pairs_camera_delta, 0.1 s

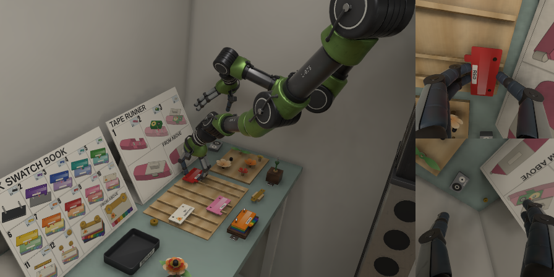R 24 -125 1647, -45 66 61, -82 -4 -57, 126, tips 0 -75 146, 12 74 147, -12 74 147. L -54 132 1550, -9 88 46, -90 -27 34, 42, tips 0 29 145, 12 -30 147, -12 -30 147. Base. Camera 1675, 9 -88 -46

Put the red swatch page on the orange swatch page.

R: position x=+0 y=+0 z=+0 thumb thumb_x=+0 thumb_y=+0 thumb_z=+0 index index_x=+0 index_y=+0 index_z=+0 middle middle_x=+0 middle_y=+0 middle_z=+0 | L: position x=+0 y=-1 z=+0 rotation rx=+0.1 ry=-0.1 rz=+0.1 grip=-15 thumb thumb_x=+0 thumb_y=-11 thumb_z=-3 index index_x=+0 index_y=+10 index_z=-2 middle middle_x=+0 middle_y=+9 middle_z=-2 | base forward=+0 left=+0 turn_left=+0.0
